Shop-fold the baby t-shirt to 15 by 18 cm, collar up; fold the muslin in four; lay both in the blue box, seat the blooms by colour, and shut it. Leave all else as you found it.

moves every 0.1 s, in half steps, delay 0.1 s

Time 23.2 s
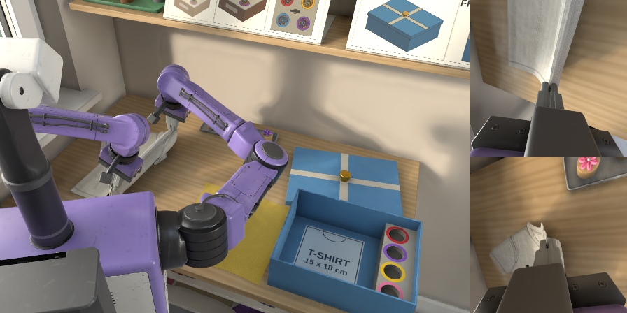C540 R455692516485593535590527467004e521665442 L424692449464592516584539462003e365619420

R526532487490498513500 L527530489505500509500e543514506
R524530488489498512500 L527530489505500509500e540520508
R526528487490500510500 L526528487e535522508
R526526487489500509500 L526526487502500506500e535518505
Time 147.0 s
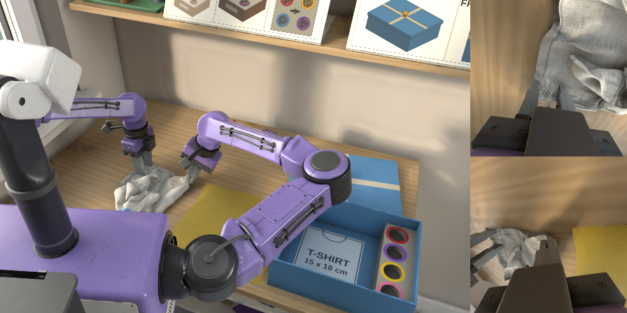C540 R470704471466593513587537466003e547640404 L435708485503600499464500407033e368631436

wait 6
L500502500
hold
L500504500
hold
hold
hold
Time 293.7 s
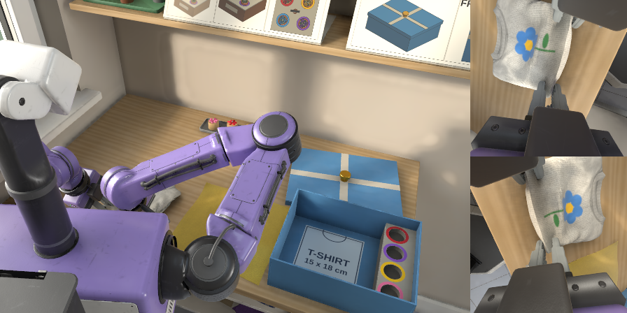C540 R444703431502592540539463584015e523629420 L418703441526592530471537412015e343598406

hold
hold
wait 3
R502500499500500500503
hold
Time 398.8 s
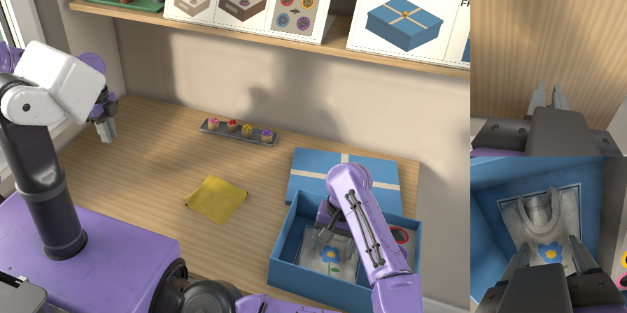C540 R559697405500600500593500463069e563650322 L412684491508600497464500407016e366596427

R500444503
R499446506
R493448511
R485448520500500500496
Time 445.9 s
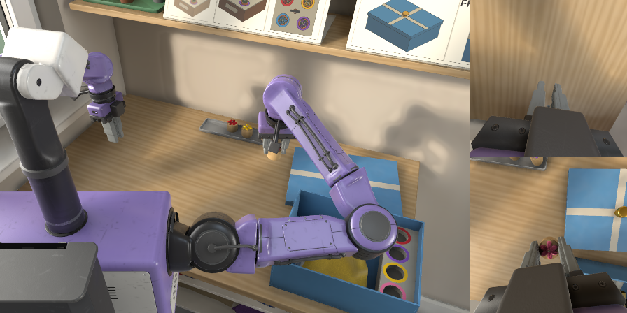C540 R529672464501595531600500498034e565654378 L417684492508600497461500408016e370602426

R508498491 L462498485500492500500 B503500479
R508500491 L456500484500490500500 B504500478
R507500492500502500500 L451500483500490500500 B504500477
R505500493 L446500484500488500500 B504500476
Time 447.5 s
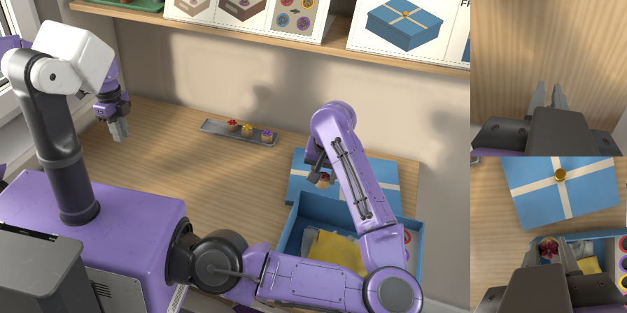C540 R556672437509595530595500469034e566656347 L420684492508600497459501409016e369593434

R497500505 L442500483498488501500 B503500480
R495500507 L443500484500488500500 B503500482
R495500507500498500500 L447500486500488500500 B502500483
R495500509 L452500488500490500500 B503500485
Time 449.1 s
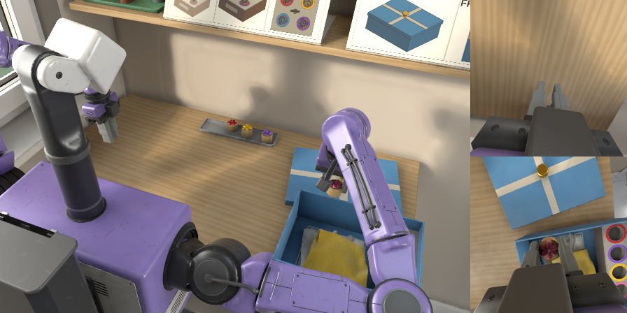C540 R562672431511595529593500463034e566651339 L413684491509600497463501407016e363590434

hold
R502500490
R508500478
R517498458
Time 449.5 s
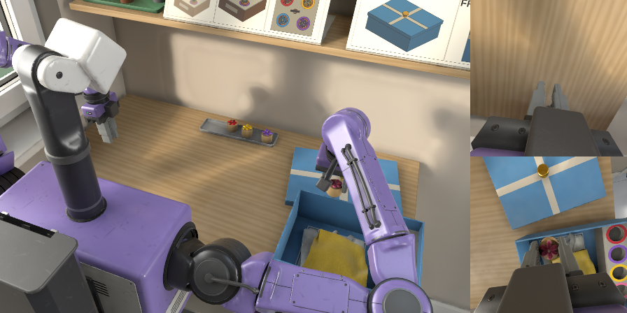C540 R562672431511595529593500463034e566652338 L412684491509600497464501407016e363590433

R525498439
R534498418
R540500406
R544500395
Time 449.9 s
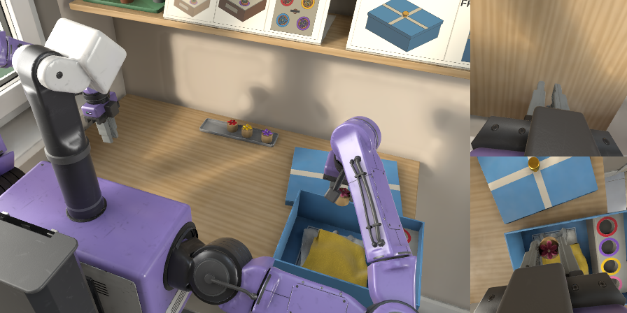C540 R565671422511595529593501463034e564658334 L412684491509600497464501407016e363590433

R546500391
R546500391
R544500395
R540502400
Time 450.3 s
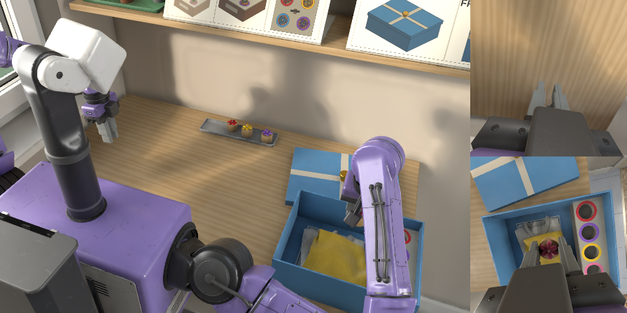C540 R572671407511595530593501463034e558669325 L413684491509600497464501407016e363590433

R538504404e455522444
R537506406e451514439
R537510406e446504433
R535512407e443500433
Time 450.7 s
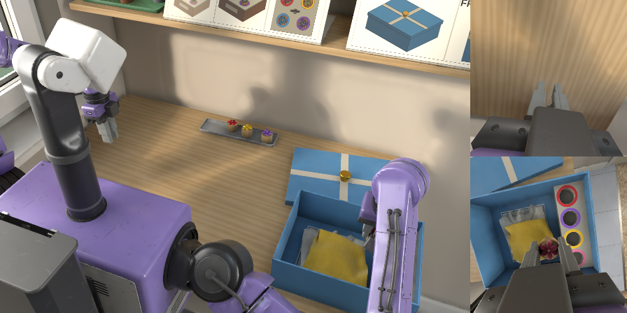C540 R578672391511595529593501463034e550674315 L413684491509600497464501407016e363590433

R533516414e446502443
R529516428e453502455
R523518443e461502465
R516522459
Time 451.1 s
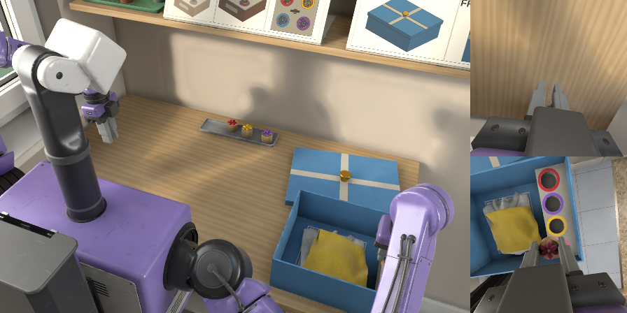C540 R583675379511595529593501463034e542675307 L413684491509600497464501407016e363590433

R511526473
R508528481
R507532487
R505534491
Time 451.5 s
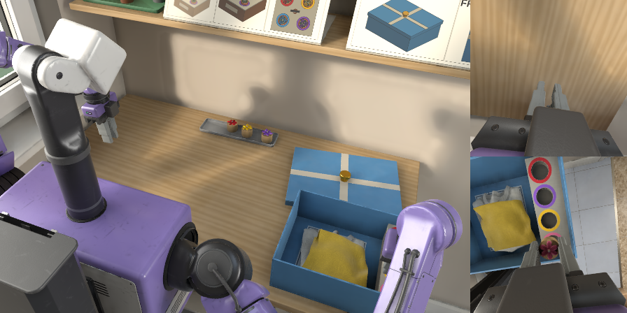C540 R584679375511595529593500463034e539677305 L413684491509600497464501407016e363590433

R504534492
R503528495
R502522496
hold
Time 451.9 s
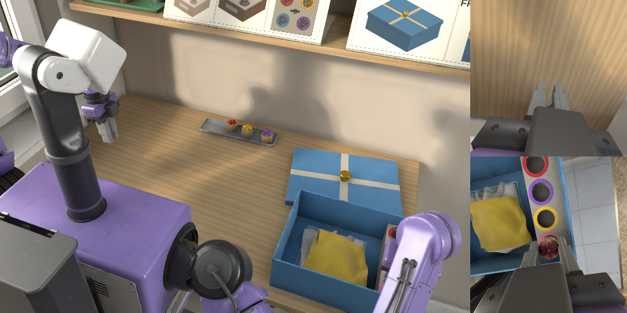C540 R585683374511595529593500463034e537681305 L413684491509600497464501407016e363590433

hold
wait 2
R499502498
R499506498
R499510498
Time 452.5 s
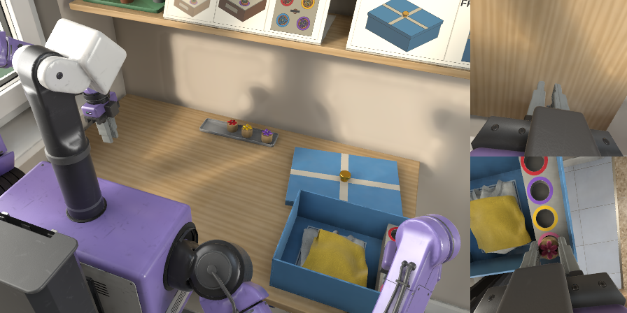C540 R585684374511595529593500463034e536681305 L413684491509600497464501407016e363590433

R499512498
R499514498
R499514498
R499514498
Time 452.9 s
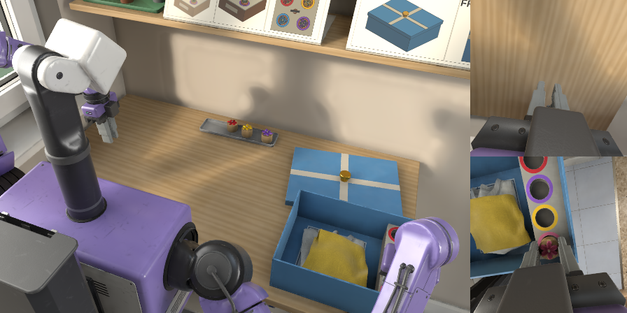C540 R585686374511595529593500463034e535683305 L413684491509600497464501407016e363590433

R500514500
R500514500
R500512500
R500510500
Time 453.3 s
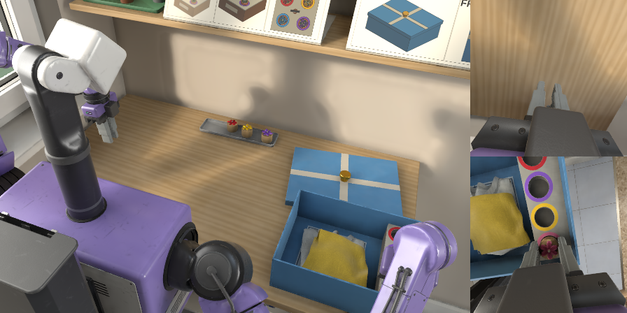C540 R585688374511595529593500463034e534684305 L413684491509600497464501407016e363590433

hold
R500504500
hold
hold
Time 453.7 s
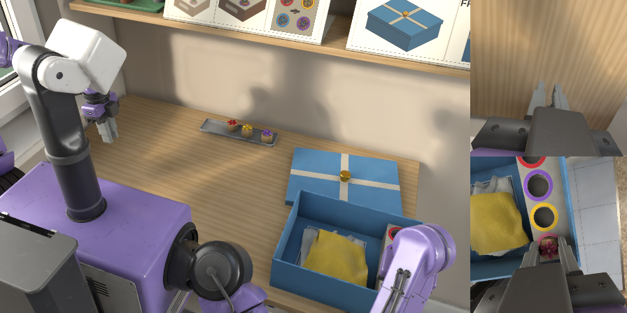C540 R585689374511595529593500463034e534685306 L413684491509600497464501407016e363590433

hold
R500502500
R500504500
R500508500e497512505
R500510500
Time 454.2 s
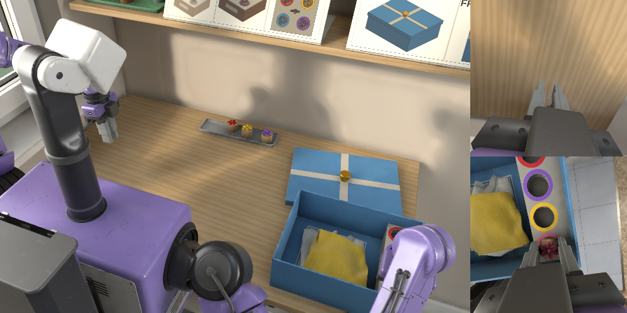C540 R585690374511595529593500463034e534685306 L413684491509600497464501407016e363590433

R498510501
R500510500
hold
R500508500500500500500
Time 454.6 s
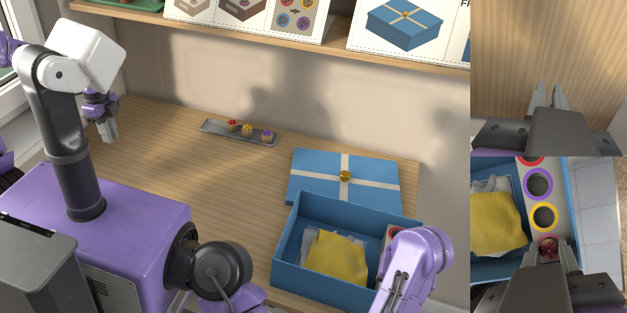C540 R585691374512595529593500463034e533687306 L412684491509600497464501407016e363590433

hold
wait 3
R500510500e495496494
R500512500e494496492
R500514500e492496491
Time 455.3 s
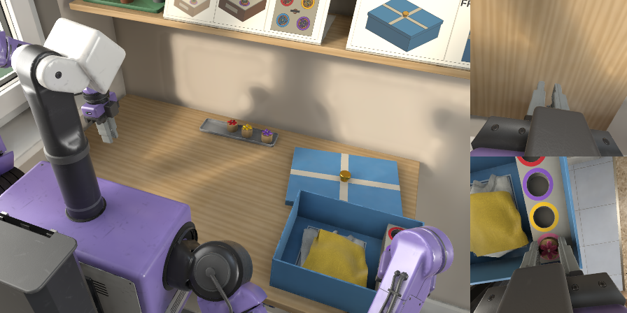C540 R585691374512595529593500463034e533687306 L412684491509600497464501407016e363590433

R500516500e492498493
hold
R500518500
hold
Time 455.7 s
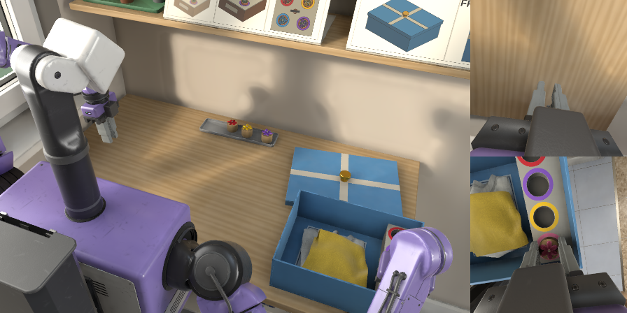C540 R585691374512595529593499463034e532686305 L412684491509600497464501407016e363590433

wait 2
R500514500
R500510500
R500506500
R500500500
R500498500
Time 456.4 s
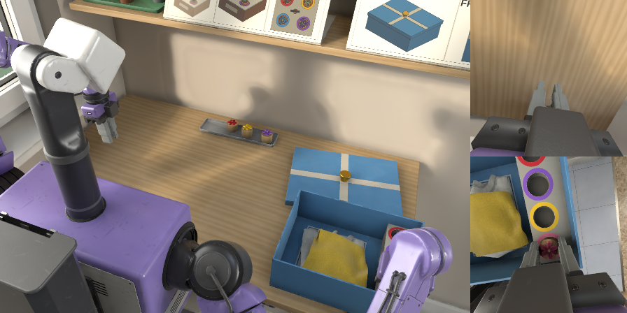C540 R584691374512595529593499463034e532686305 L412684491509600497464501407016e363590433

R500494500
hold
hold
hold
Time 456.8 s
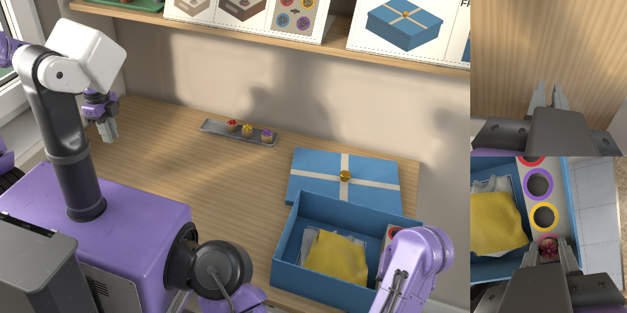C540 R585690374511595529593500463034e533684305 L413684491509600497464501407016e363590433

hold
hold
R500494500500500500490
R500490500
R500486500
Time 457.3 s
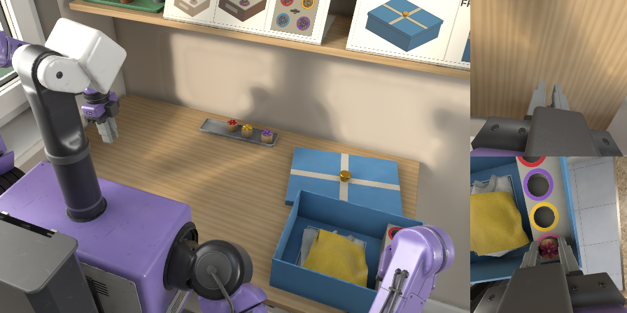C540 R585689374511595529593500463034e533684304 L413684491508600497464501407016e363590433

R502484499
R500490500
R500498500
R500506500
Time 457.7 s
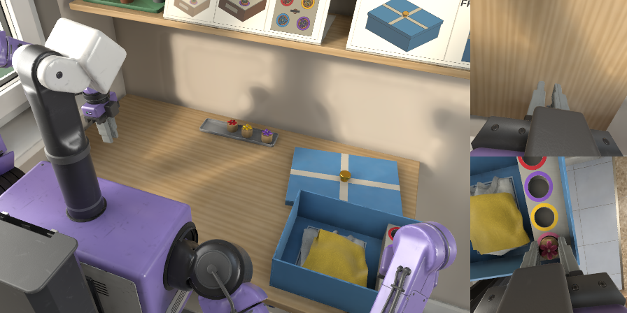C540 R585688374511595529593500463034e534682304 L413684491509600497464501407016e363590433

R500512500
R500516500
R500516500
R500516500
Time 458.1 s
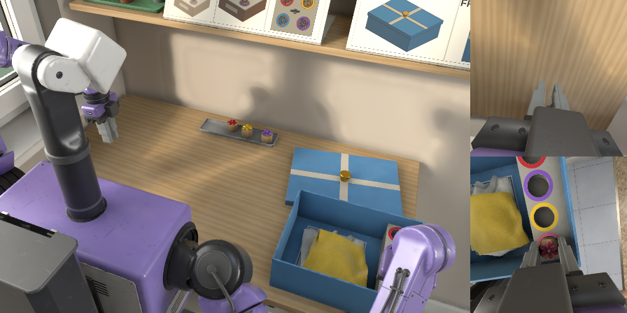C540 R585690374511595529593500463034e533684304 L413684491508600497464501407016e363590433

R500516500
R500516500
R500516500
R500520500
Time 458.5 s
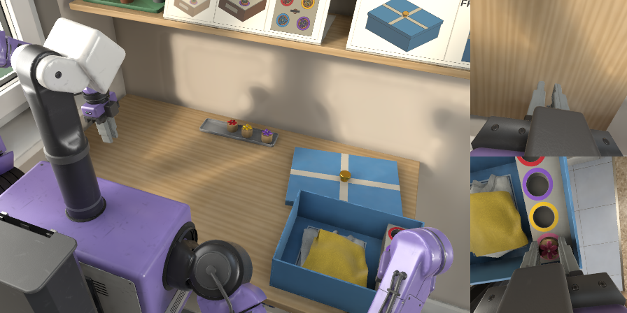C540 R585691374512595529593499463034e532685305 L412684491509600497464501407016e363590433

R500524500e494518505
hold
R500526500
hold
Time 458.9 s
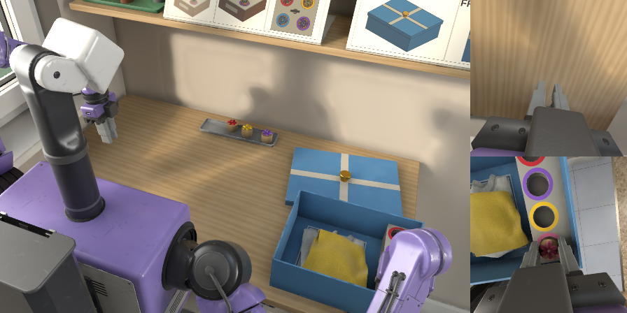C540 R585691374513595529593499463034e532686305 L412684491509600497464501407016e363590433

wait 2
R501522502
R501520502
R501514502
R501510502
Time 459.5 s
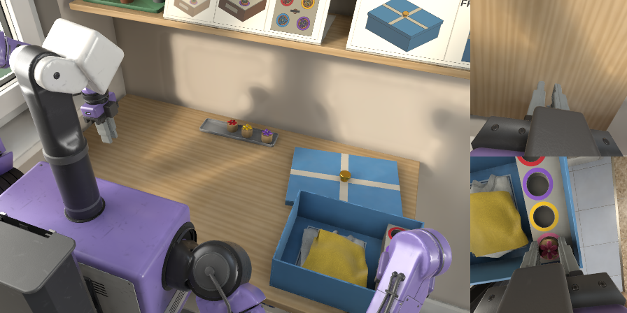C540 R584691374513595530593499463034e532686305 L412684491509600497464501407016e363590433

R500504500
R500498500
R500496500
R500494500
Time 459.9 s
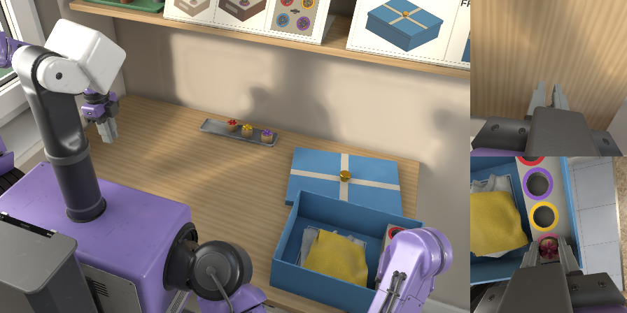C540 R585691374512595529593500463034e533685305 L413684491509600497464501407016e363590433

R500494500
hold
hold
hold
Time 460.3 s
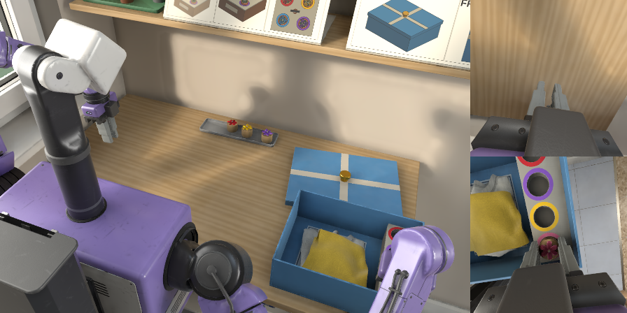C540 R585690374511595529593500463034e533684304 L413684491508600497464501407016e363590433

hold
R500504500
R500506500500500500510
R500506500500500500508
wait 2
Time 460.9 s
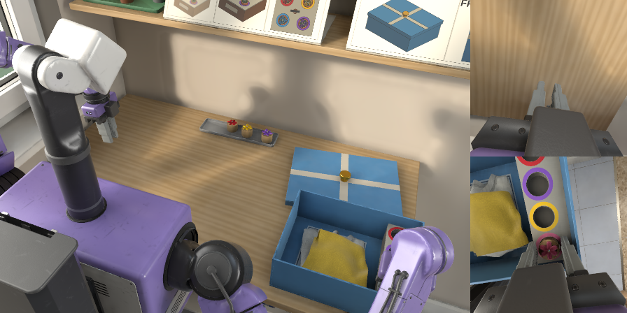C540 R585691374511595529593500463042e533684304 L413684491508600497464501407016e363590433

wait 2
R500488497
R499476496
R497456493
R495444491
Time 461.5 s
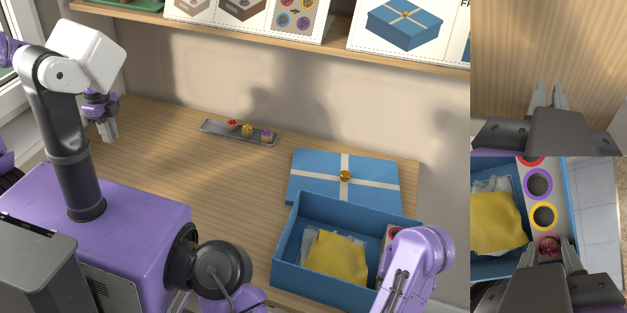C540 R585688373511595529593500463042e533683304 L413684491508600497464501407016e363590433

R495442491e515462493
R497448493
R499464496
hold
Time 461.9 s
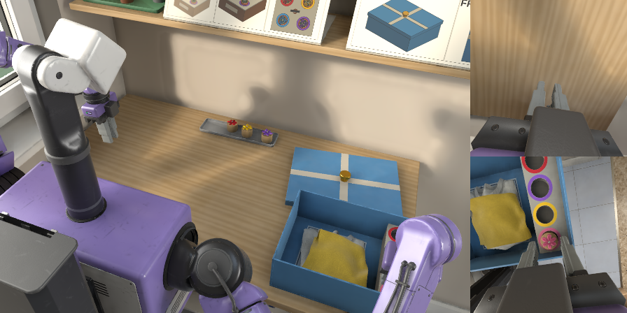C540 R584680372511595529593500463042e535677303 L413684491509600497464501407016e363590433

hold
hold
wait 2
R498498507
R494496515
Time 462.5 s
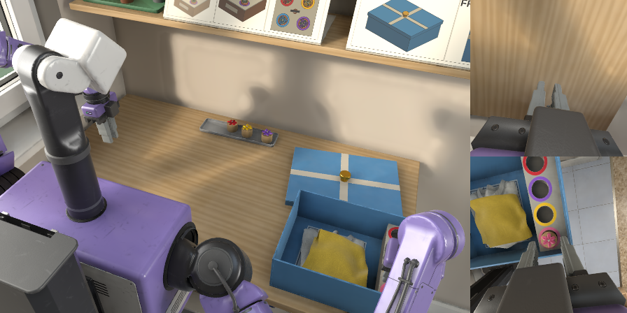C540 R584679372511595529593500463042e536676303 L413684491508600497464501407016e363590433

R488492533
R484490547502500499503
R478486564
R474486575
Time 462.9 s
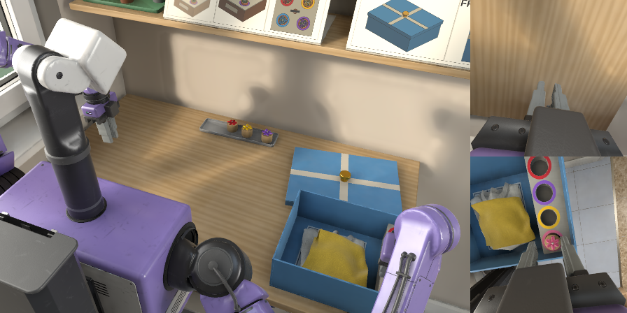C540 R583678375511595529593500463045e538675304 L413684491509600497464501407016e363590433

R470486586503498500500
R468486590
R466490595
R463494594e551476544
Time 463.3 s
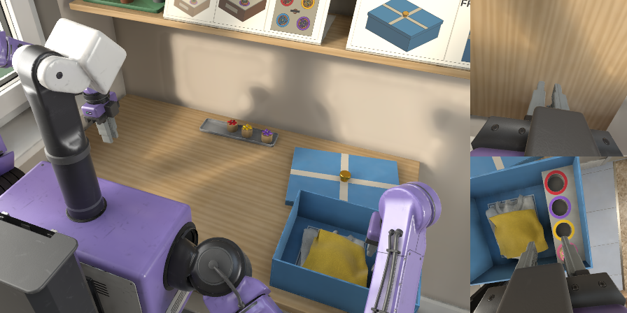C540 R579676387512595530593500464045e544671307 L413684491508600497464501407016e363590433

R458500601504500499500
R453502607
R446504618
R441506625504500499503
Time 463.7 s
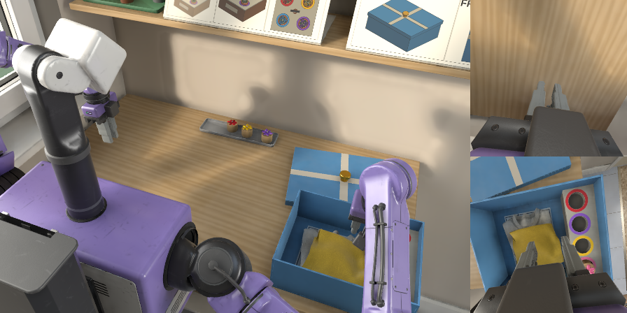C540 R572676404512594531593500464045e554665317 L413684491508600497464501407016e363590433

R435508633504500499500
R432510638506500498500
R428512640
R427514644506498498500
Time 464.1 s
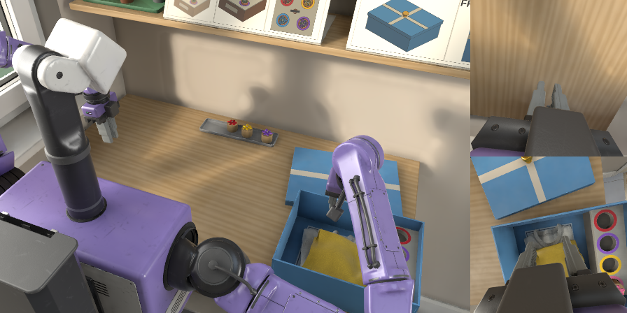C540 R563677423513594532593500463048e563656331 L413684491508600497464501407016e363590433

R427516644
R427516644
R430516639504500499500
R433514637
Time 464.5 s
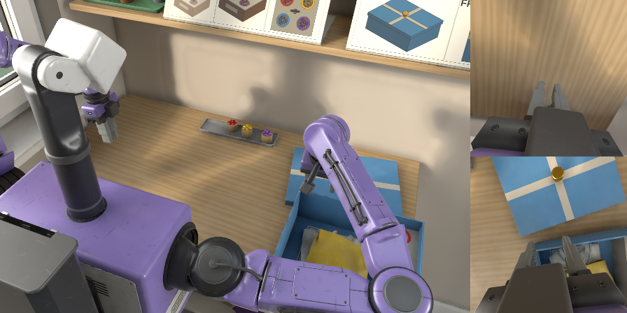C540 R554679442513593533593500464048e567649345 L413684491508600497464501407016e363590433

R435516633
R437516628
R436518627e476470633
R436520624e468478629
